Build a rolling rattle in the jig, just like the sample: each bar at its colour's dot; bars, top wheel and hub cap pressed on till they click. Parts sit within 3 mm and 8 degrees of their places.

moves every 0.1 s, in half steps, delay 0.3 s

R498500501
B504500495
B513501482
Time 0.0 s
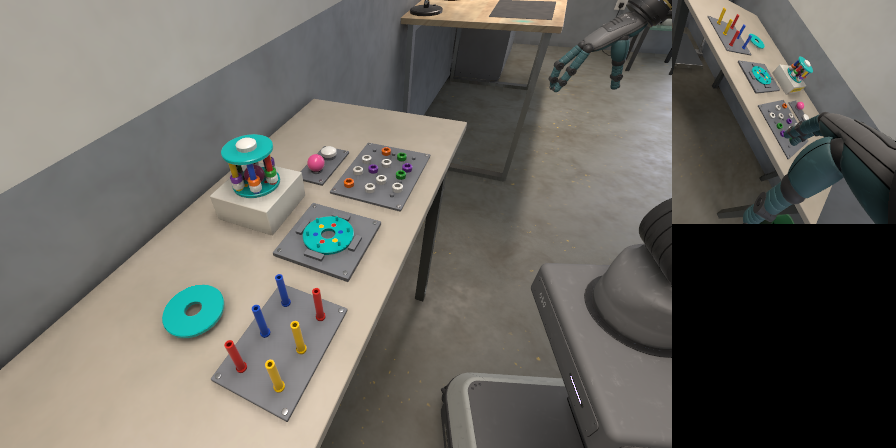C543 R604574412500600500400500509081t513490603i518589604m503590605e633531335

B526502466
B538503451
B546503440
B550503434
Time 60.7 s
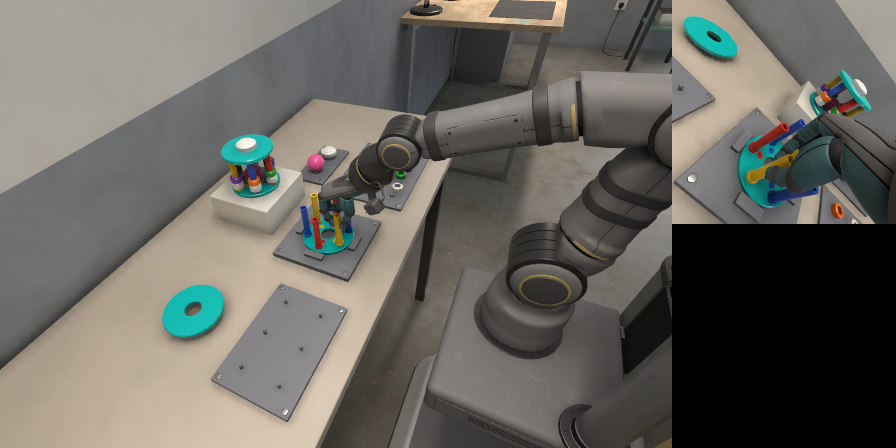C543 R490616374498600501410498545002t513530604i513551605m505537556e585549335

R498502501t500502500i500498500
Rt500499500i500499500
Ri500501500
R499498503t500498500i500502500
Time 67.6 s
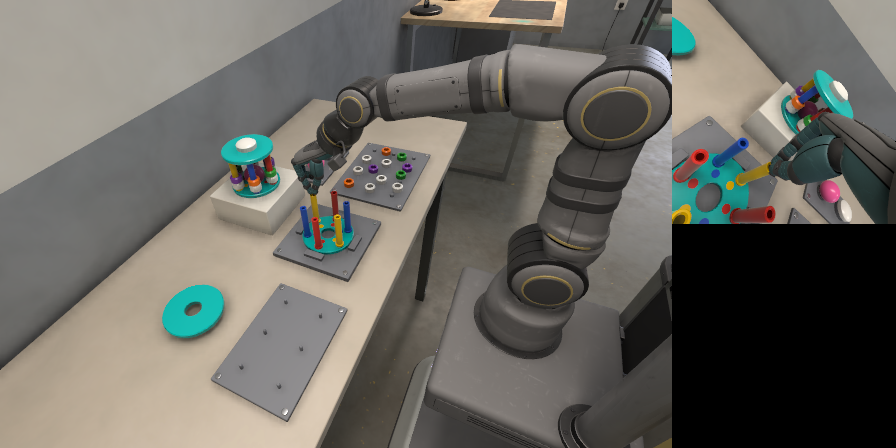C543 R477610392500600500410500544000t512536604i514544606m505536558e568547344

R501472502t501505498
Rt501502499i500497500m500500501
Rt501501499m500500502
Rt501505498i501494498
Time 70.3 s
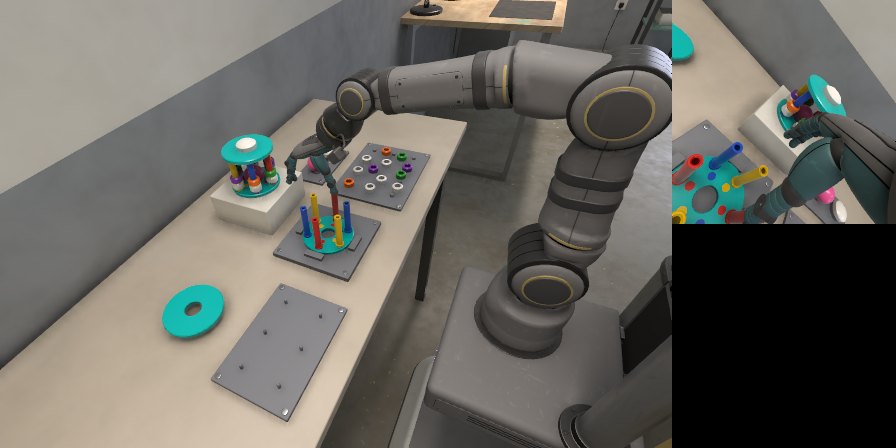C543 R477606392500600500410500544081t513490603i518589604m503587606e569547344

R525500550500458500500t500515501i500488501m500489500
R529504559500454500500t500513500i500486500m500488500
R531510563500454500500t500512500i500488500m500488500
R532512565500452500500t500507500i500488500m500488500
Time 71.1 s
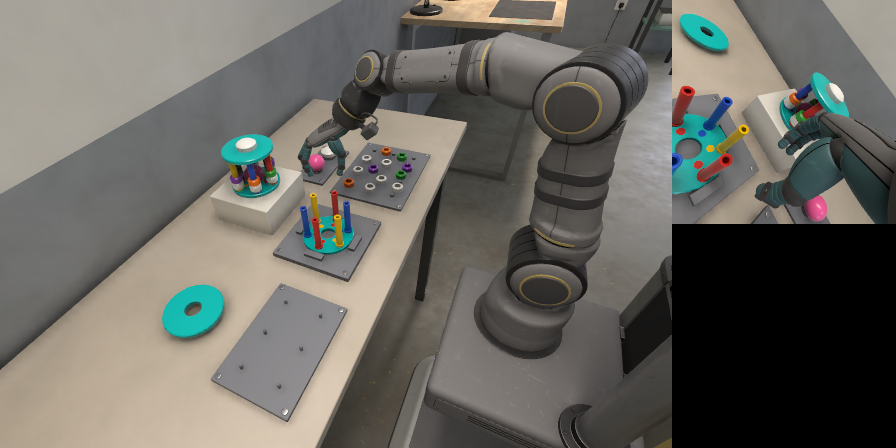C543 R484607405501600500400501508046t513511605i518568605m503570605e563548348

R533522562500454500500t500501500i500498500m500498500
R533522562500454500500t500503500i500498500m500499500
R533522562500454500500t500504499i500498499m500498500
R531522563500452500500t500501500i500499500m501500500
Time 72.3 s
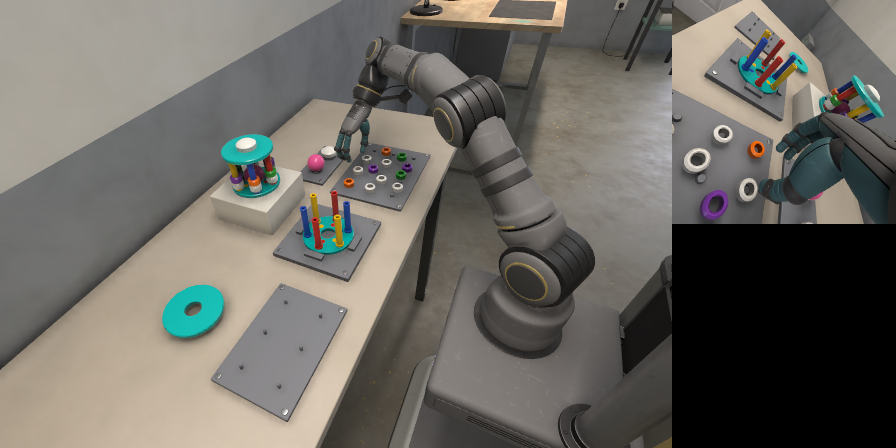C543 R500618436500600500427500431036t513515604i517563605m503564605e543568382

hold
hold
hold
hold
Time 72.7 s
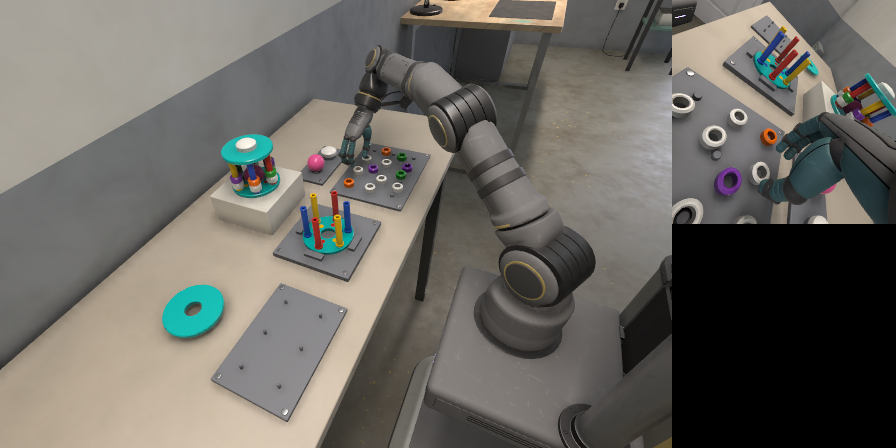C543 R501623439500600500431500427036t513515604i517563605m503564605e542574386

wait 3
R501516497
R503532497t500502500i500498500m500498500
R501542497t500503500m500499500
R502538499t500506500i500496500m500499500
R500528500t500504500i500496500m500496500
Rt500504500i500495500m500490500
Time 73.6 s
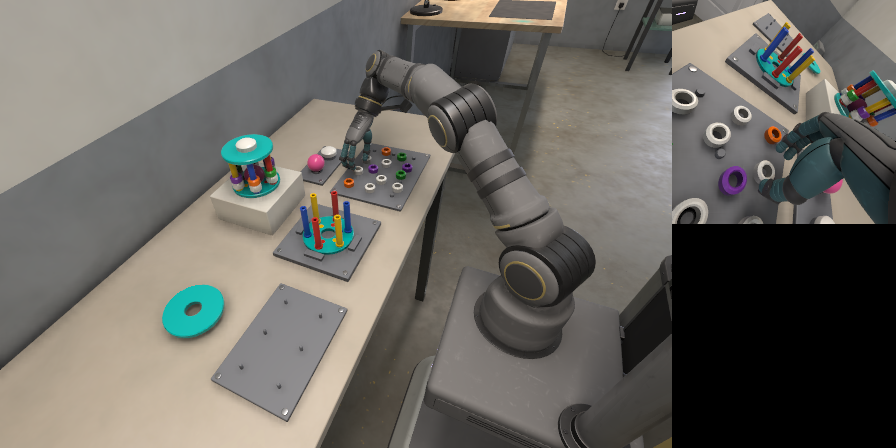C543 R502627438500600500431500427034t513516604i517562605m503563605e542573386

R500506500t500504500i500495500m500493500
Rt500504500i500495500m500495500
Rt500504500m500497500
Rt500502499i500499499m500499499
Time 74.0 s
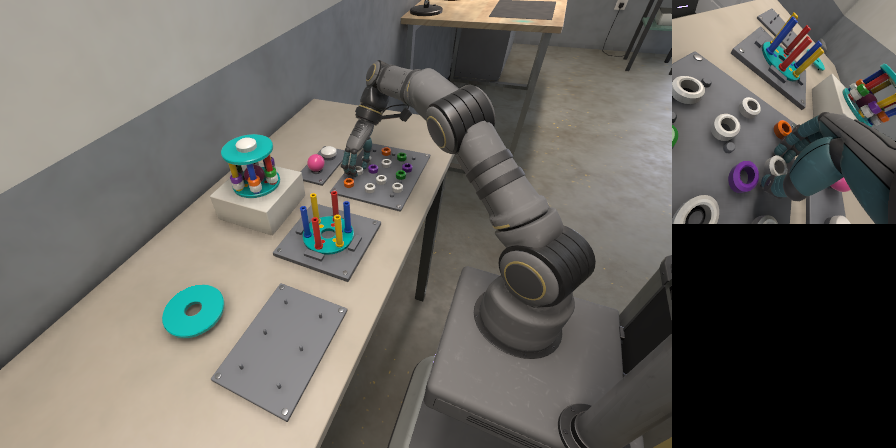C543 R502631438500600500431500427024t513520604i517557605m503557605e542574386

Rt500503499i500498499m500498499
Rt500505499i500497499m500497499
R499486498t500506499
R498460496500498500500
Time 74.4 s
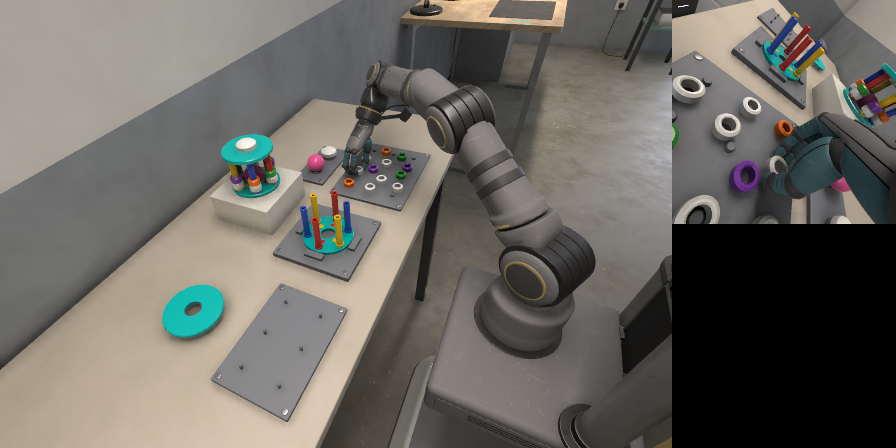C543 R502631438500600500431500427020t513522604i517554605m503555605e542574386

R491438480500494500500
R482428451500490500500i500497499
R470428419500486500500
R465434397500484500500m500497499e498438424
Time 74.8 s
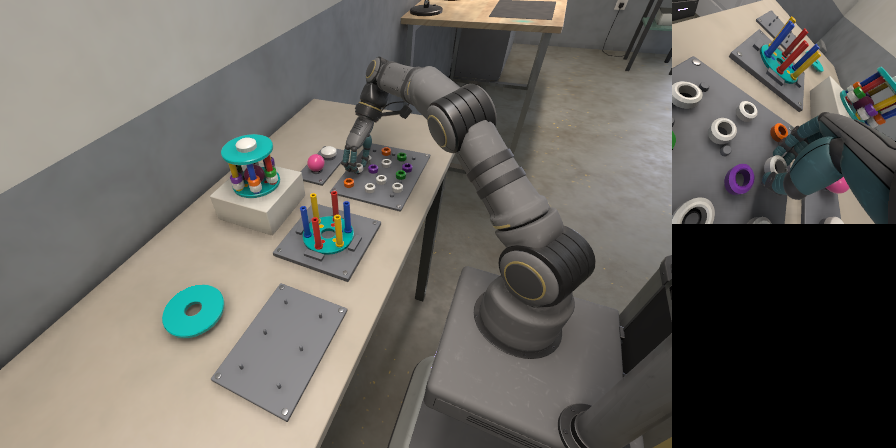C543 R502628438500600500432500427019t513523604i518554605m503555605e542573386

R461440386500484500500t500506498
R461442384498484501500t500507498i500497499m501496499
R460446382498484501500
R458454378497484499500
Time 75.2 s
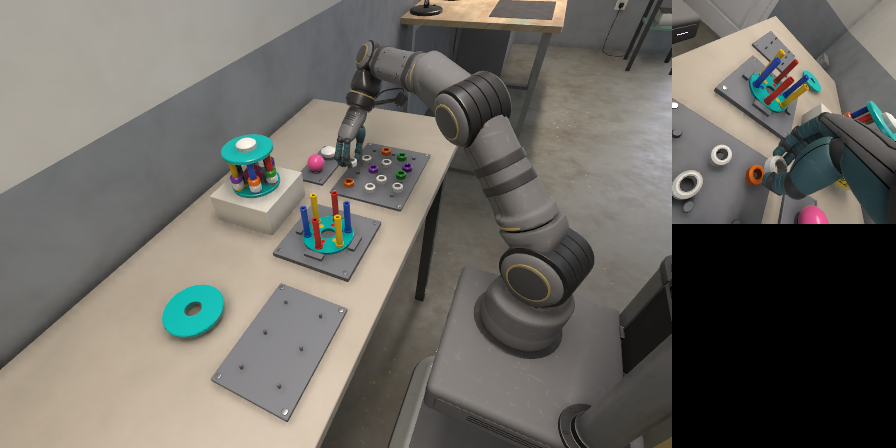C543 R497616425500600501438501422019t513523604i518554605m503555605e543565378

R457466375499484498500m500496499
R456478373499484498500
R456484373500484500500
R456488373498484501500
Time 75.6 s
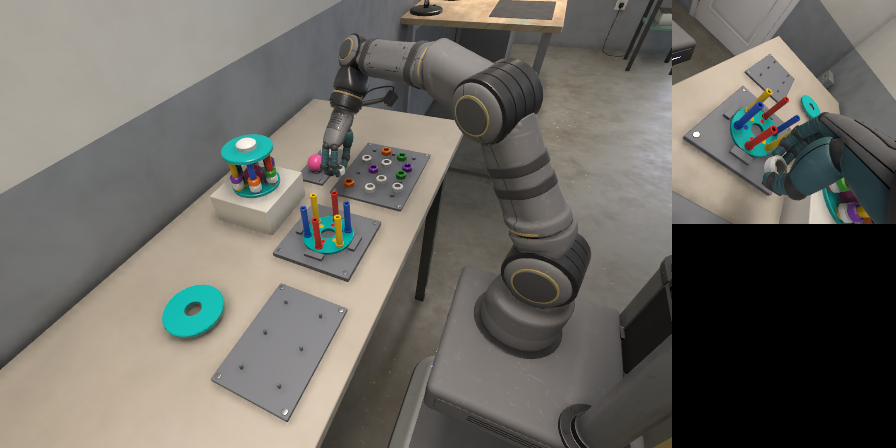C543 R490607404500600500445500416019t513523604i518554605m504555605e545556365

R462498388498486501500
R473516416498490501500
R484524450500494500500
R492518477
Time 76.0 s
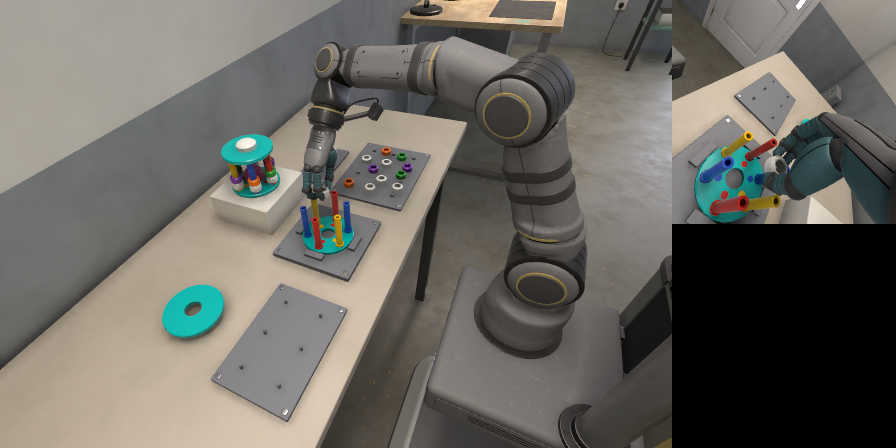C543 R483605382500600501453501411019t513523604i518554605m503554606e550552355

hold
hold
hold
hold
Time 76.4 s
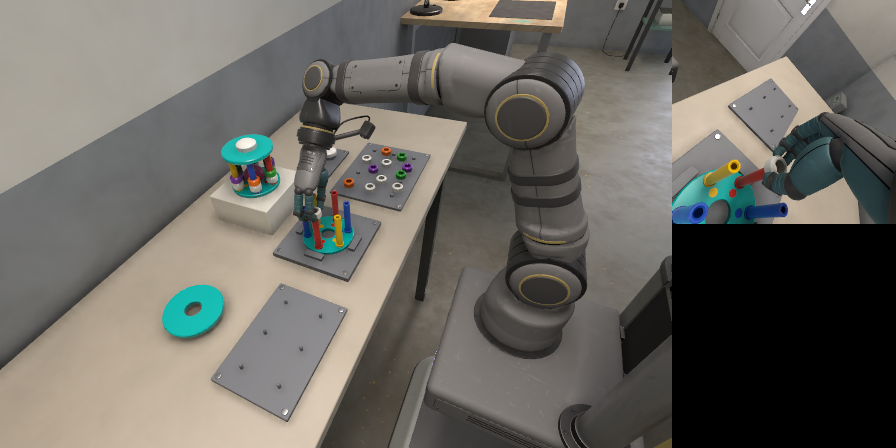C543 R480608373500600501457501410019t513523604i518554605m503554606e551551352

hold
hold
R499500503
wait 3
R499500503
R499504503
R499508503
R501512502
R501518502
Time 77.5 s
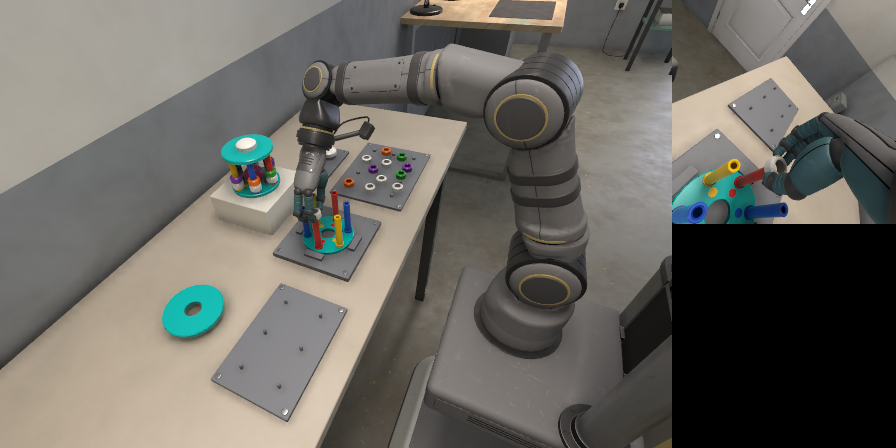C543 R480608373500600501457500410019t513523604i518554605m503554606e551551352

R500528500
R500548500
R500568500
R501578502t500506499i499497500m500495498
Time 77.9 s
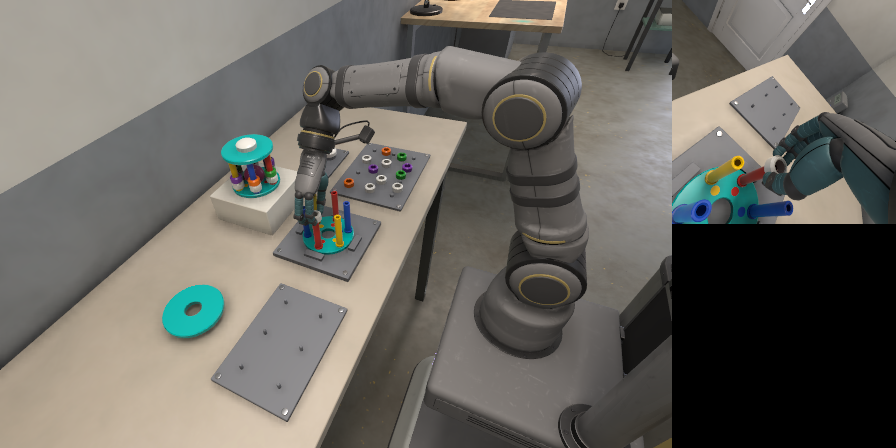C543 R480610373500600501457500410019t513523604i518554605m503554606e550551352

R501574502
R500548500
R500524500
hold
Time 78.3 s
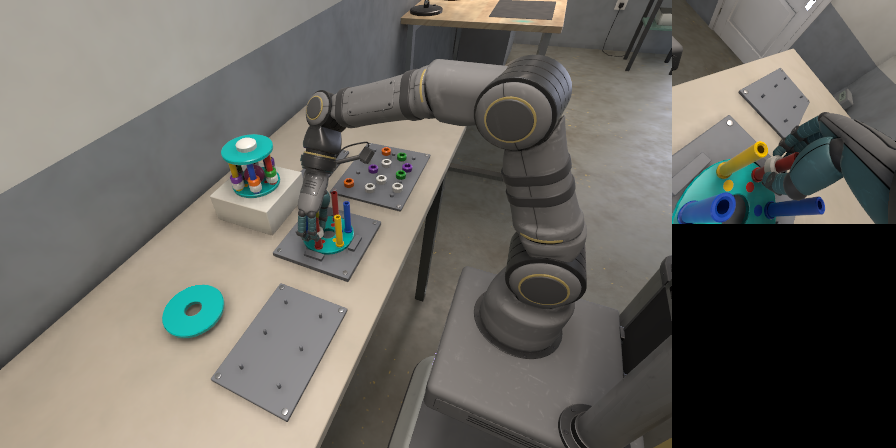C543 R480622373500600500457500410019t513523604i518554605m503554605e548552353

hold
hold
R501500502t500505499i500498500m501497499
Rt500502500i500499500m500499500
Rt500499500i500501500m500501500
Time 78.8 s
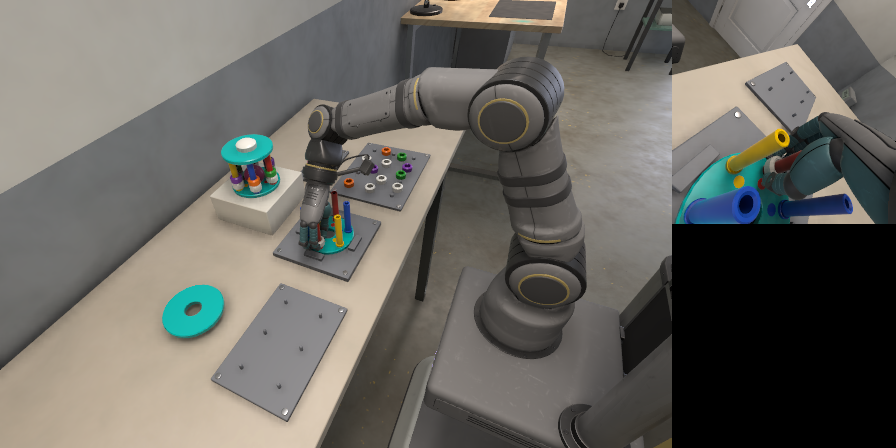C543 R480626373500600500457500410019t513522604i517553605m503554605e547553354

R498496501t500499500m500501500
R498474501t500498500i500502500m500502500
R500446500t500498500i500503500m500503500
R501414502t500494500i500507500m500507500
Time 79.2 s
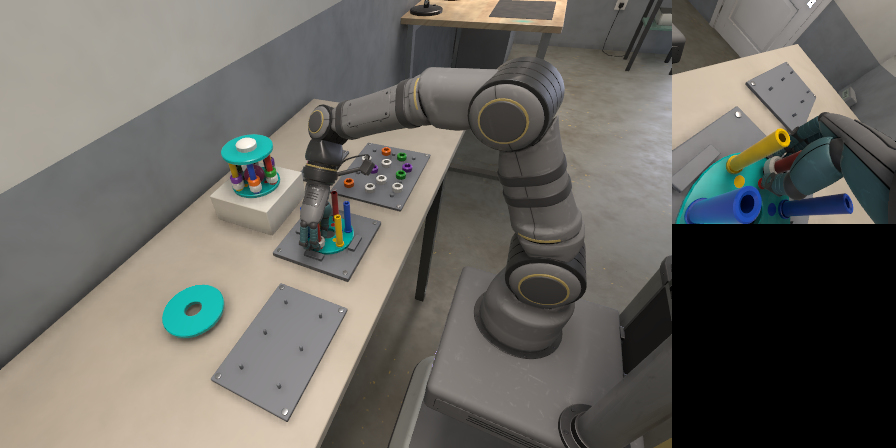C543 R480626373500600501457500410021t513521605i517554606m503555606e547553354

R504398505499502498500t500499500i500503500m500502500
R520406524498514501500t500495500i500506500m500506500
R539432548498528501500t500498500
R560464574500536500500
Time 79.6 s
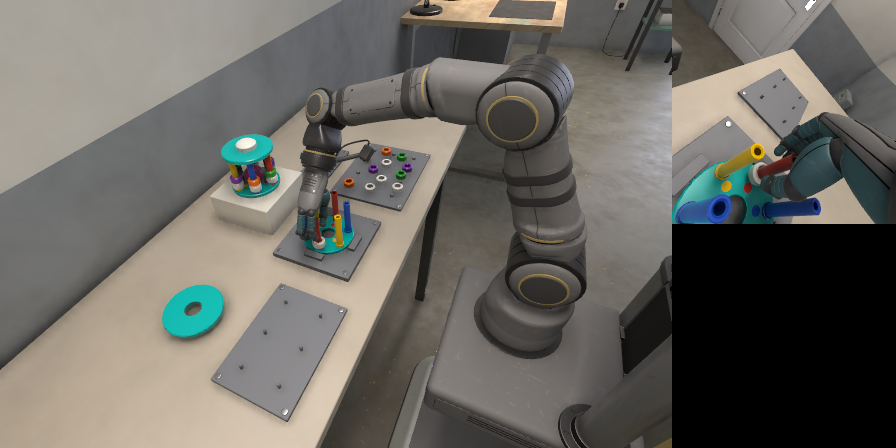C543 R480617373500600501457501410029t513518605i517559606m503560606e549552353

R574490590499538498500
R582504599499538498500
R584512603500538500500
R584516603500538500500
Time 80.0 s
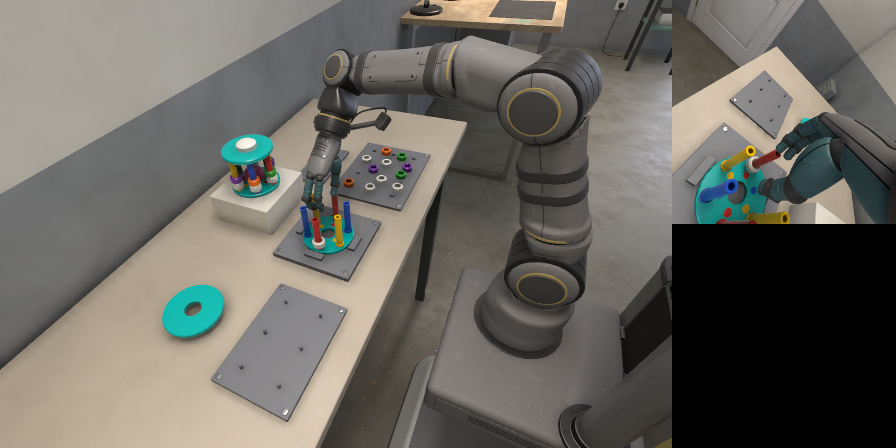C543 R487606382500600500443500418035t513515605i517563606m503564606e555550352

R583522601500538500500
R582528599500538500500
R582532599502538499500
R582534599501538497500
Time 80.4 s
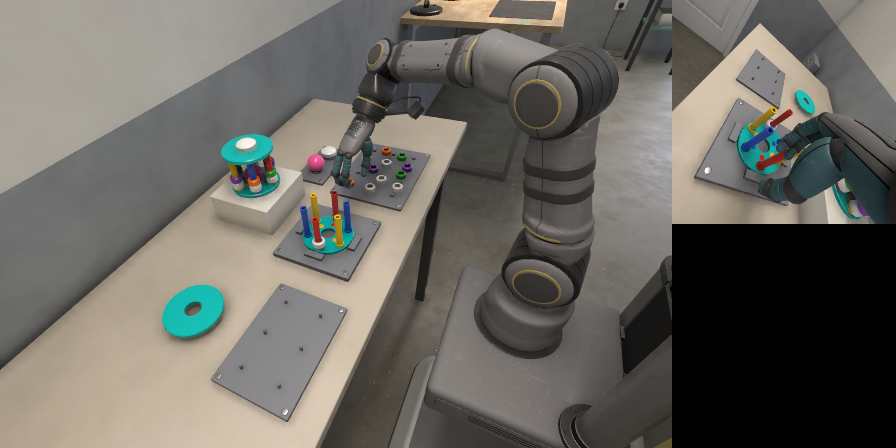C543 R501608399500600500426500433036t513515605i517563606m503564606e559549353

R581534597501538497500
R579534596500538500500e482518543
R574538590500536500500
R555544567502526499500
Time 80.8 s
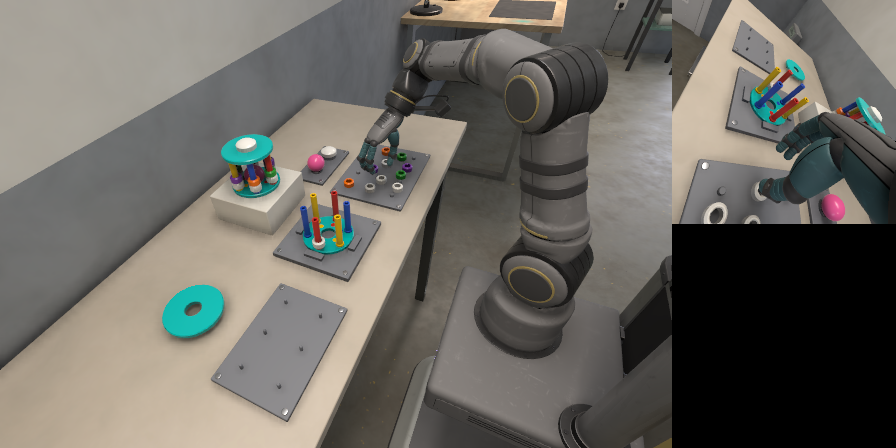C543 R515613416500600500413500451036t513515605i517563606m503564606e559550358

R534548542502514499500
R517534519502506499500
R505518506
hold
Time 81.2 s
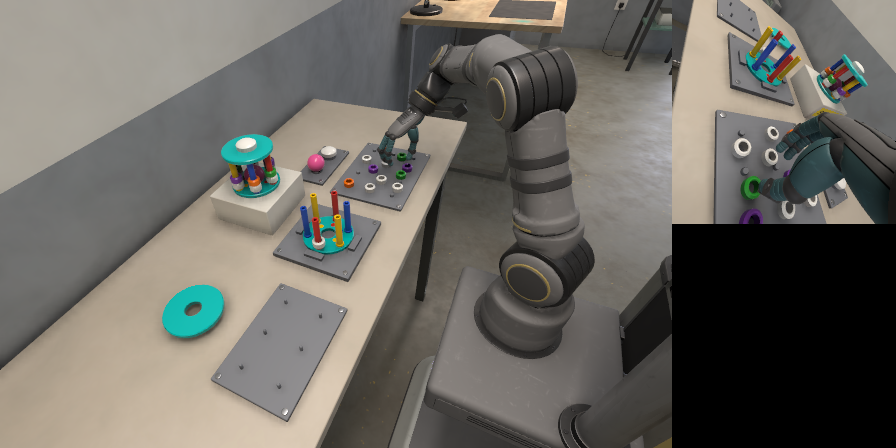C543 R526620430500600500405500468036t513515605i517563606m503564606e556554366

hold
hold
hold
hold
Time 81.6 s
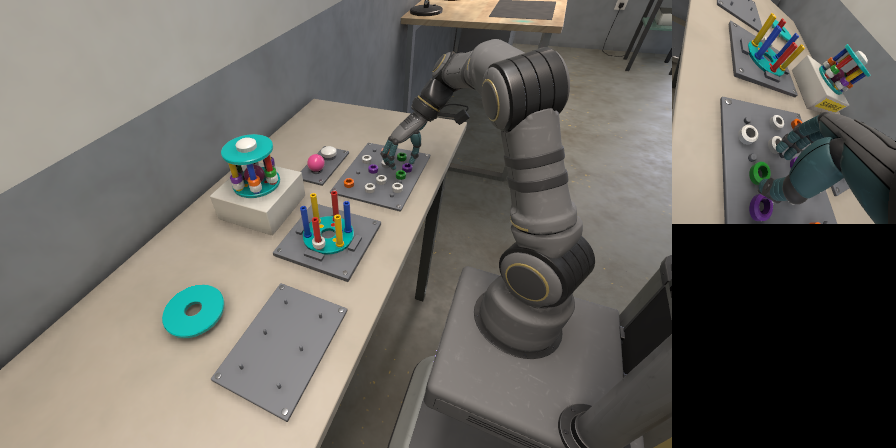C543 R527623432500600500405500470036t513515605i517563606m503564606e555555368

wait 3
R499516498
R499532498t500502500i500498500m500497500
R499542498t500505499i500497499m500498499
R500538500t500503500i500497500m500497500
R500528500t500505500i500495500m500495500
R500516500
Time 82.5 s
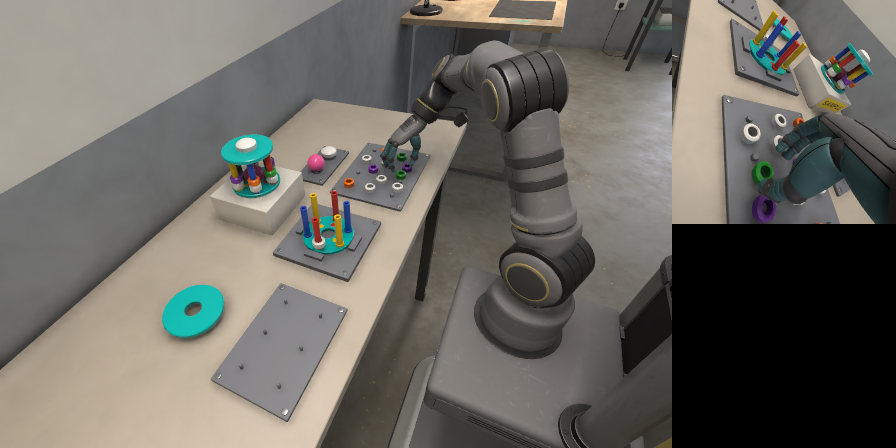C543 R527626431500600500405500470035t513516605i517563606m503564606e555555368

Rt500504500i500495500m500495500
Rt500504500i500495500m500495500
Rt500504500m500495500
Rt500502499i500499499m500499499
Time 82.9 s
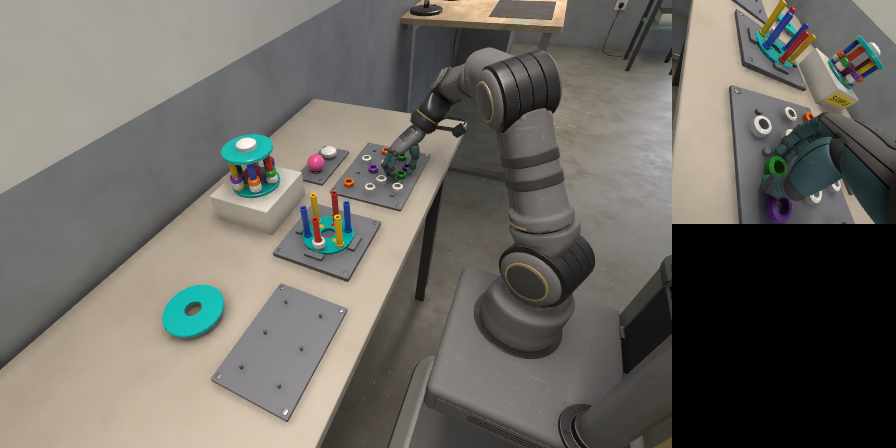C543 R527631431500600500405500470025t513521604i517558605m503559605e554556370

Rt500506498i500497499m500499499
hold
R498486501t500507498i500496499m501498499
R497464499500496500500t500506499m501497499
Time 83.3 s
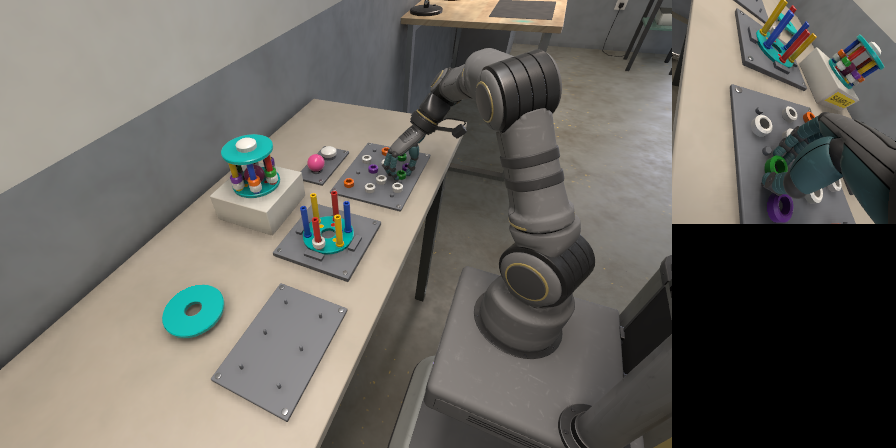C543 R527631431500600500405500470020t513522605i517555606m503555606e554556370

R487444486500488500500i500496499
R468434464500476500500
R449436440500468500500
R434444422500464500500
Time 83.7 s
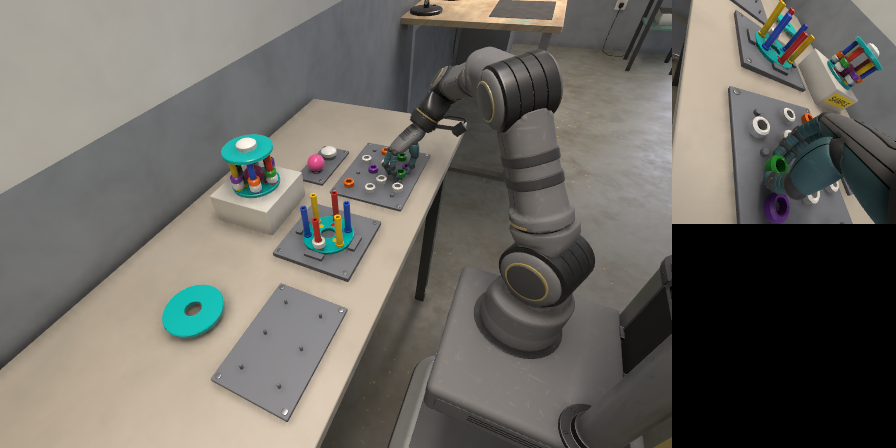C543 R527629431500600500405500469019t513524604i518554605m504556605e554555369

R427450412497464499500
R424452409497462499500
R423454408498462501500
R423456408500462500500
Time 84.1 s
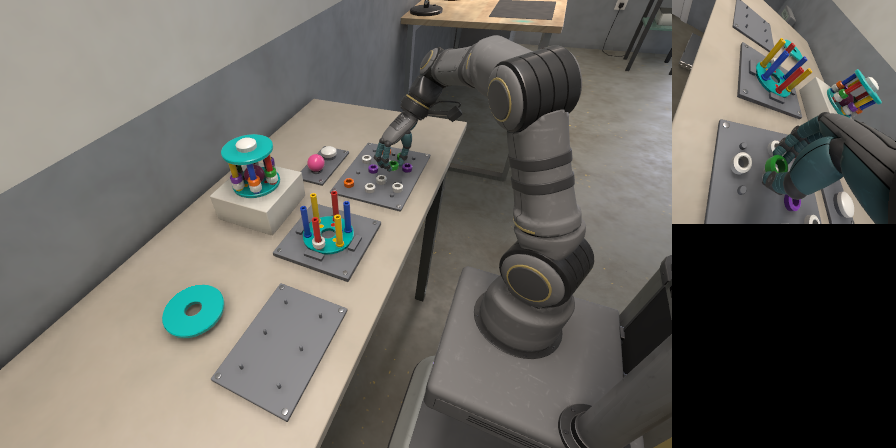C543 R520618423500600501411500454019t513523604i518554605m504556605e556552363

R422460406500464500500
R420466405500464500500
R420474405498462501500
R419482403498462501500
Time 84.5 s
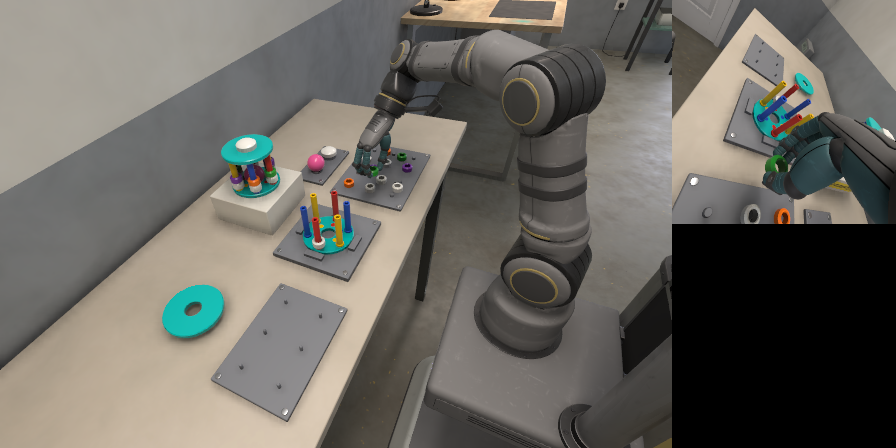C543 R507611407500600500423500436019t513523604i518554605m504556605e558550356

R419488403498462501500
R419490403498464501500
R429500416498468501500
R448516438500476500500
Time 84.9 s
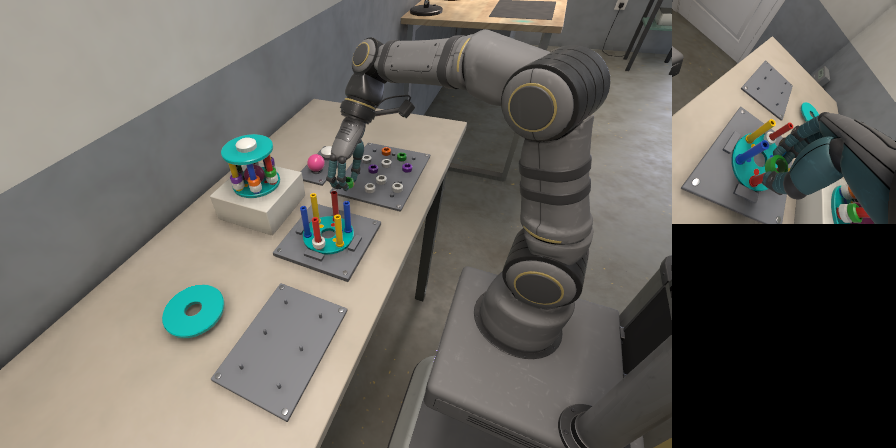C543 R494606390500600500440501420019t513523604i518554605m504556605e556550353

R468524464500486500500
hold
hold
hold
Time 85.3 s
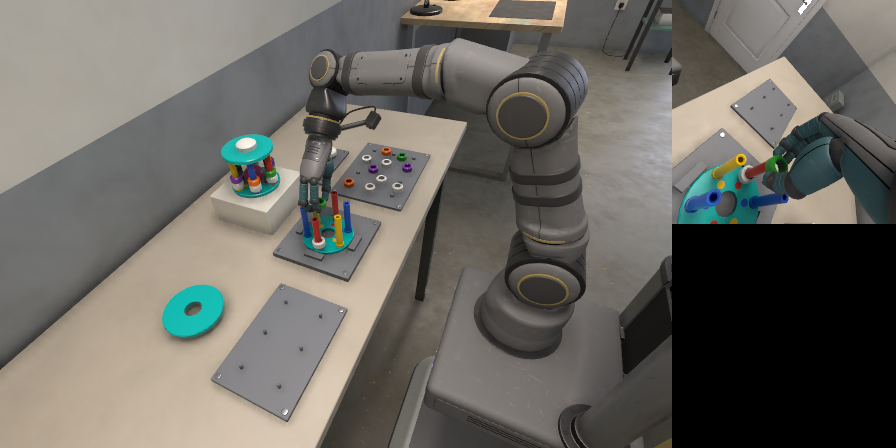C543 R482605375500600500456500410019t513523604i518554605m504556605e551551353

R500500500
hold
hold
R501502502
R502506504
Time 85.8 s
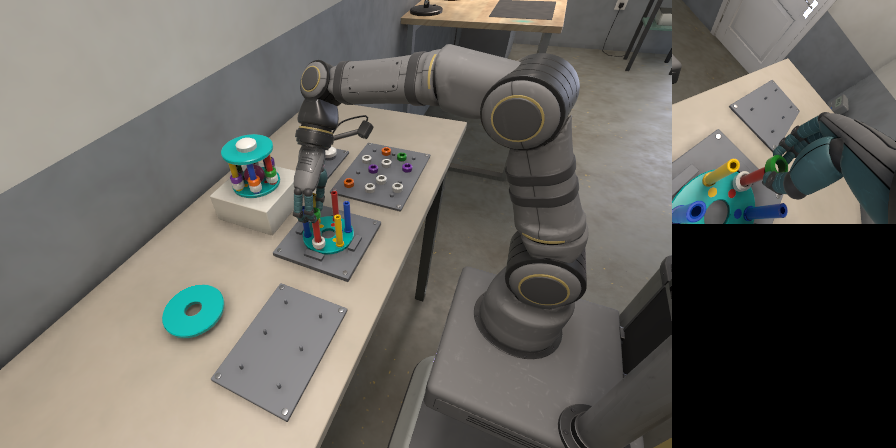C543 R480608373500600500458500409019t513523604i518554605m504556605e550551353

R500510504t501506498
R499514503
R501520502
R501528502
R501542502
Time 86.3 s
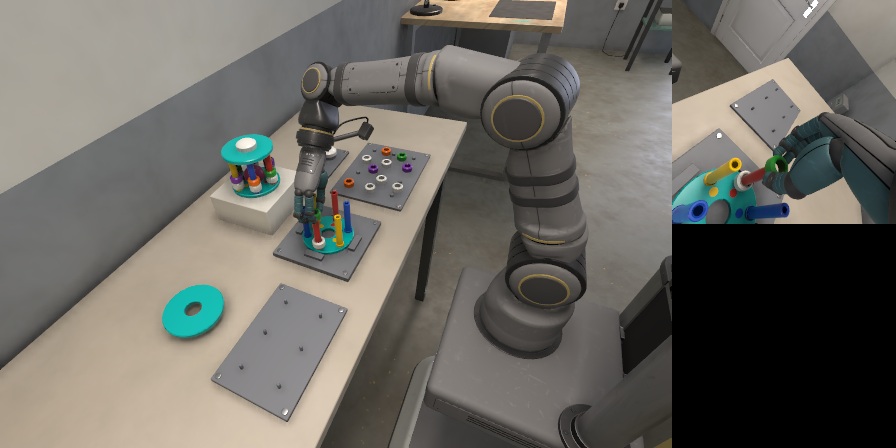C543 R480609373500600500458500409019t513523604i518554605m504556605e550551353

R500552500
R500556500
R500552500
R501534502
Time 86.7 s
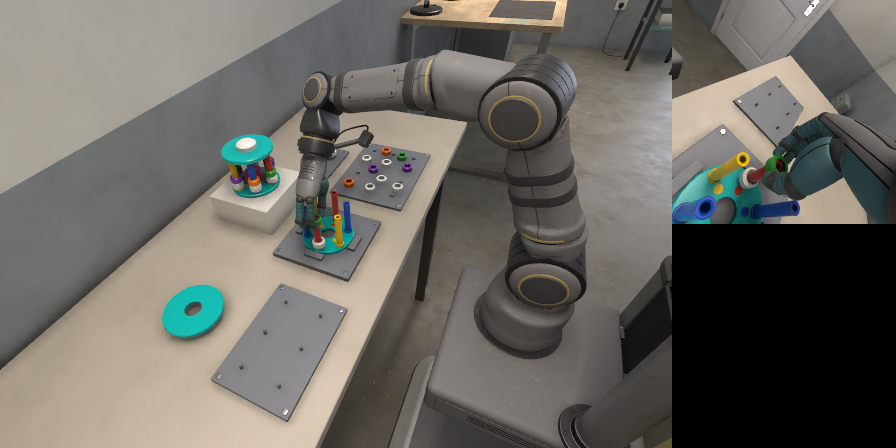C543 R480613373500600500458500409019t514524604i518554605m504556605e549552353

R501518502
hold
hold
hold
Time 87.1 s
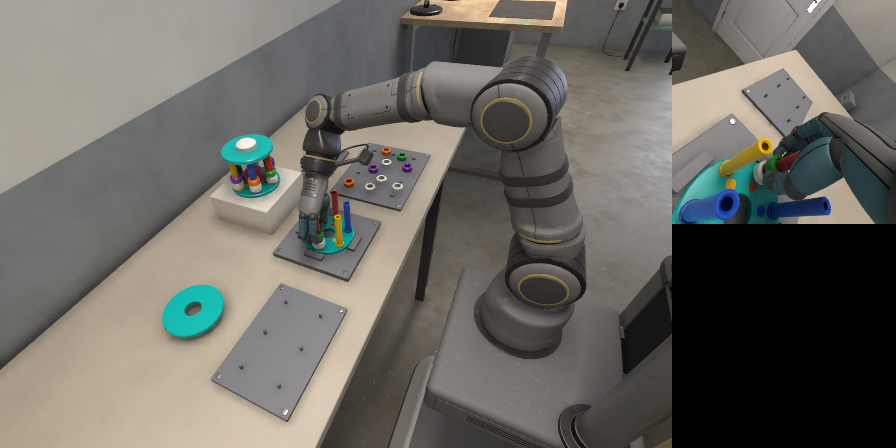C543 R480622373500600500459500409019t514524604i518554605m504556605e548552354

Rt500504499i500497499m500498499
R498500501t500501500i500499500m500499500
Rt500499500i500501500m500501500
R498496501t500499500i500502500m500502500
R501474502t500498500i500502500m500502500
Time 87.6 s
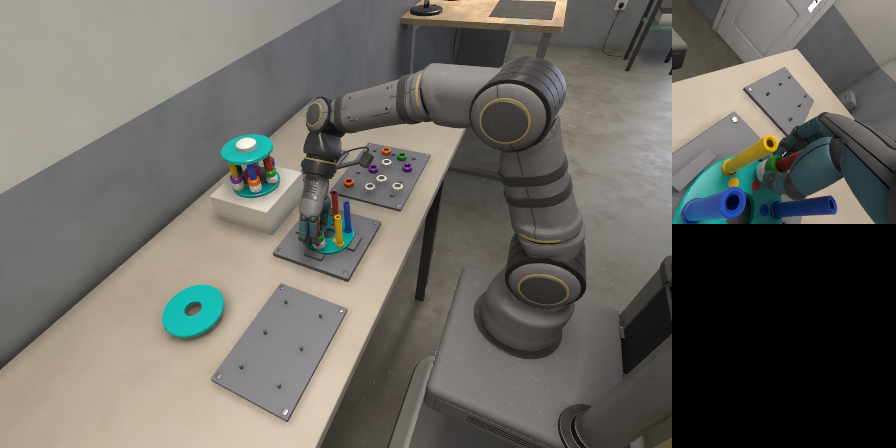C543 R480623373500600500458500409019t514523604i518554605m504556605e547552354

R501446502t500498500i500503500m500503500
R502418504500506500500t500496500i500504500m500504500
R508404512500512500500t500498500m500503500
R524424539500524500500t500495500i500505500m500504500
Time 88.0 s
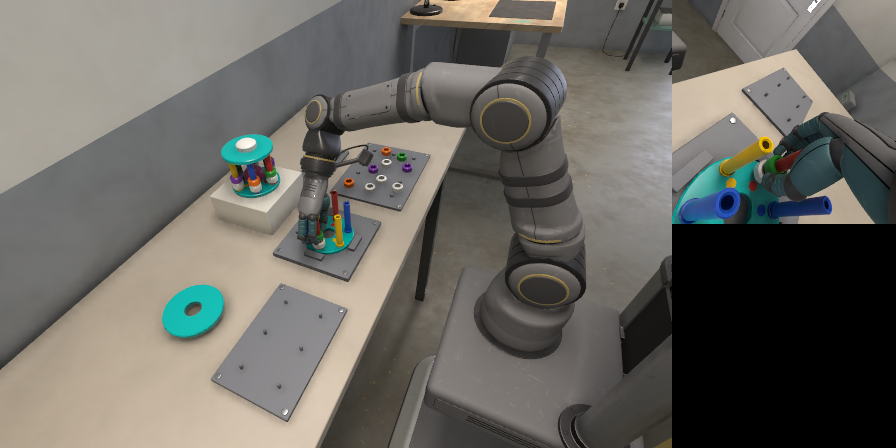C543 R480621373500600500458500409023t513521604i518556605m504558605e548552354

R542454569500534500500i500504500m500503500
R555486593498542501500
R564500607498544501500
R568512612500546500500
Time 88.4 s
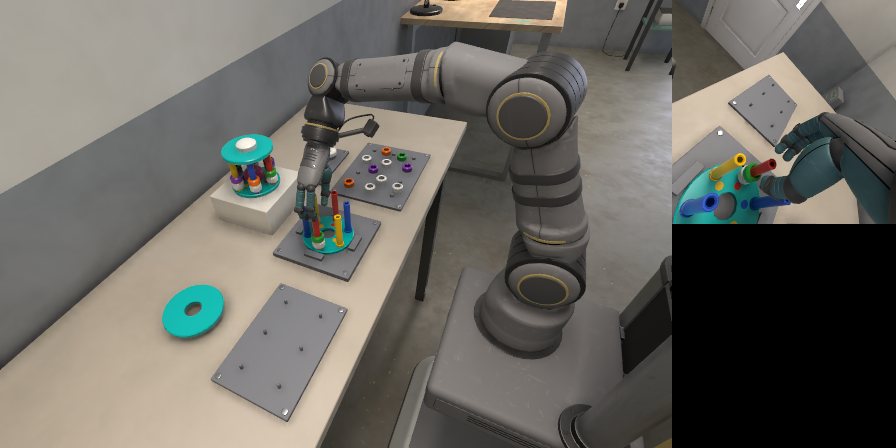C543 R482607377500600500450501413031t513518604i518561605m504562605e552551352

R569518614500546500500
R567532610502546499500
R564544607502544499500
R561554600502544499500e488510527
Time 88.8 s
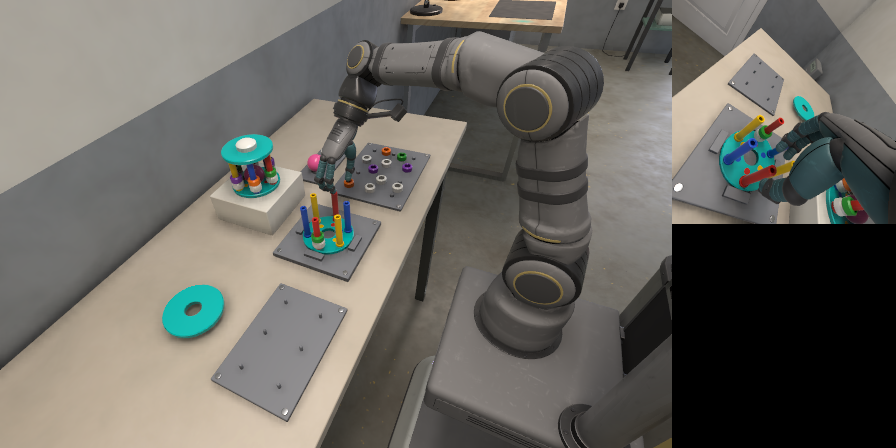C543 R493607395500600500429500429035t513516604i518563605m504563605e556550354

R556560591500542500500
R541562567500530500500
R525558541502518499500
R511540519
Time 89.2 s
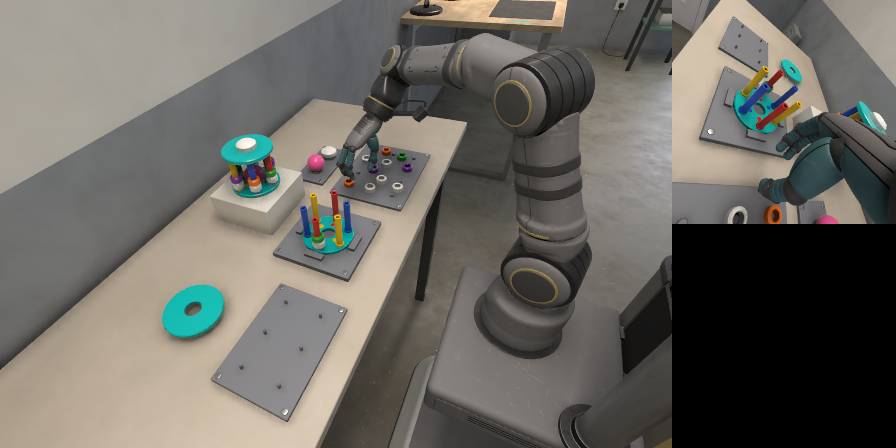C543 R503614413500600500413500450035t513515604i518563605m504563605e555551358

hold
hold
hold
hold
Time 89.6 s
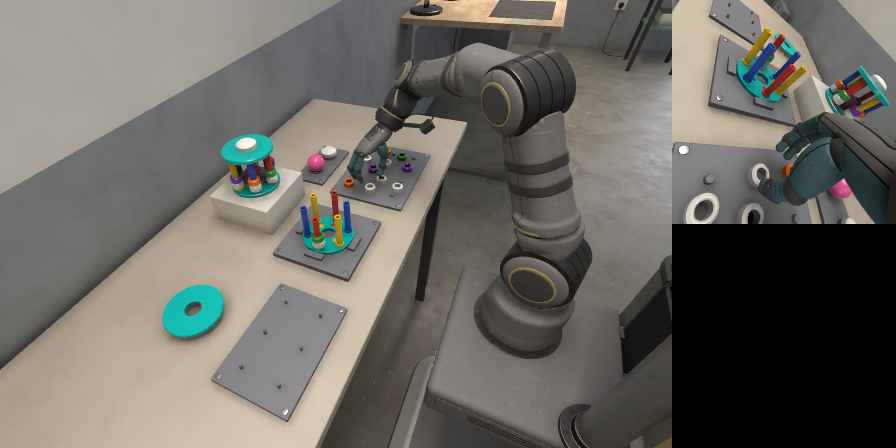C543 R508623420500600500408500460035t513515604i518563605m504563605e553553362

R499516498
R499532498t499502500i500498500m500498500
R499542498t500503500m500499500
R500540500t500502500m500498500
R500528500t500506500i500495500m500495500
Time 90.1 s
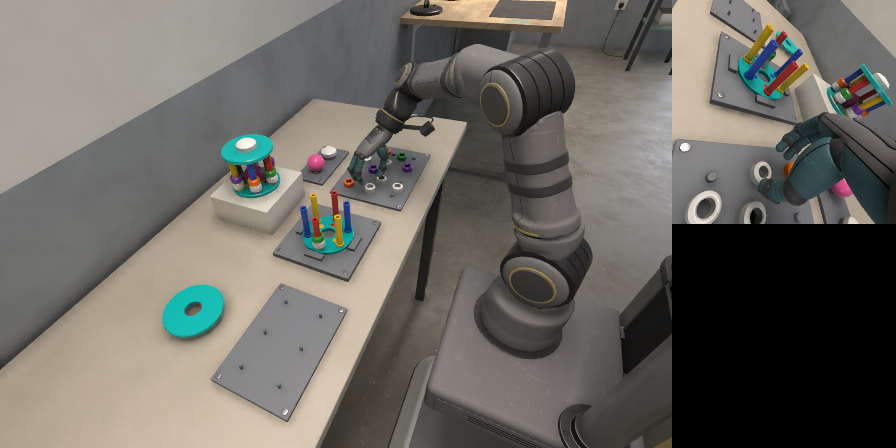C543 R508625420500600500408500460035t513515604i518563605m504563605e553553363

Rt500508500
Rt500503500i500495500m500495500
Rt500503500i500495500m500495500
R500500500t500502500i500495500m500495500
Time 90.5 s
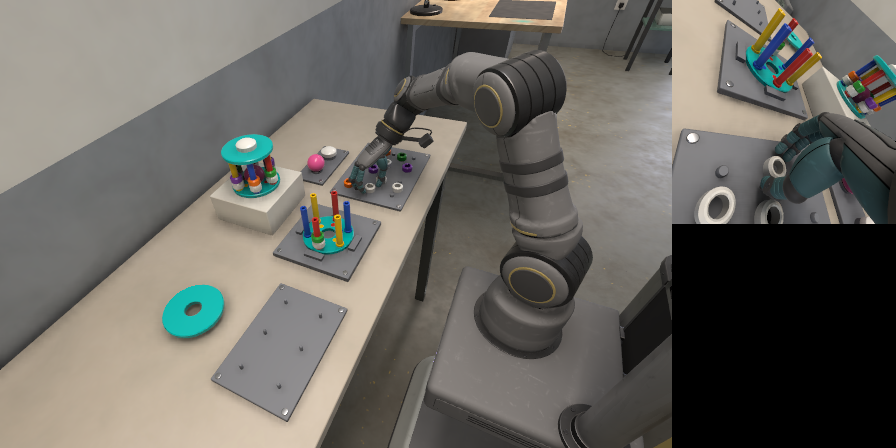C543 R508631420500600500408500460027t513520604i518559605m504560605e551554364

Rt500500501m500499500
Rt500502499i500499499
Rt500506498i500498499m500499499
R498488501498498501500
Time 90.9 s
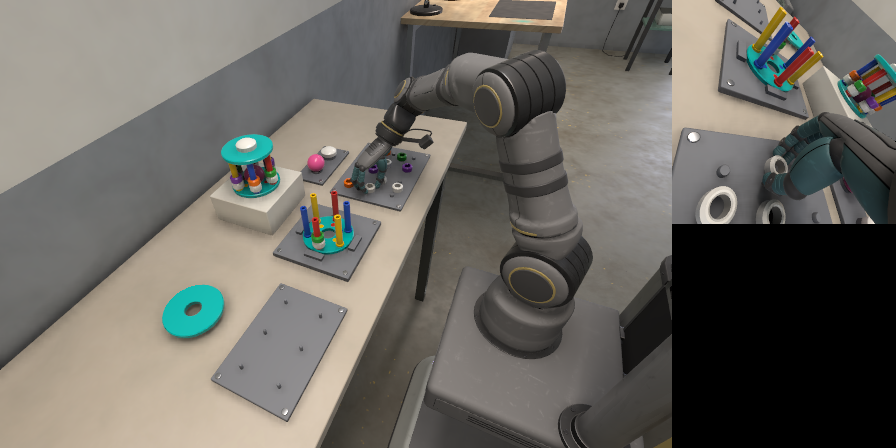C543 R508631420500600500408500460020t513522604i518554605m504555606e551554364

R498466501498494501500t500507499i499496499m500496499
R495446494500486500500
R487434482500474500500
R476432467500462500500m500497499
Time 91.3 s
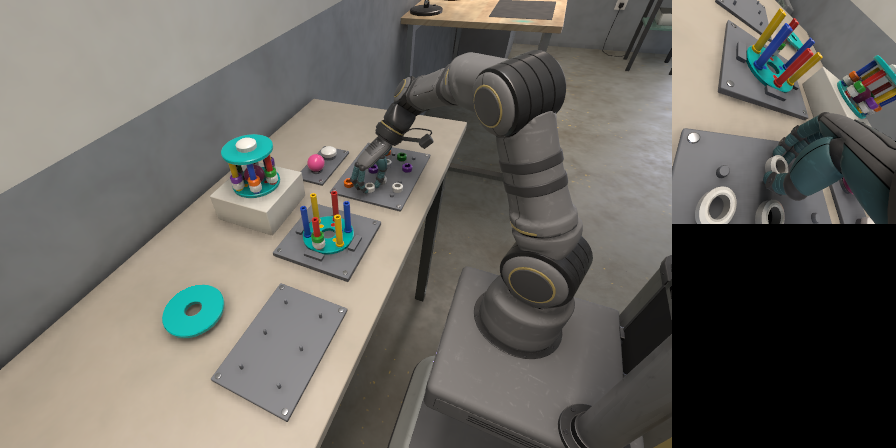C543 R508630420500600500409500459019t513524604i518554605m504556605e551554364

R464436455499456498500
R460440446499456498500
R456442441500456500500
R455446439498456501500
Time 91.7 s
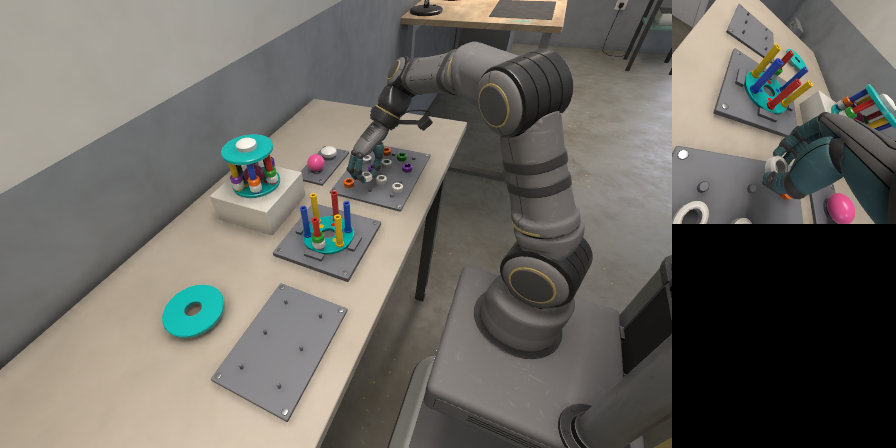C543 R505619416500600500416500445018t513523604i517554605m503555605e552553363

R454452437498456501500
R453460436498456501500
R452470432500456500500
R457488438500462500500
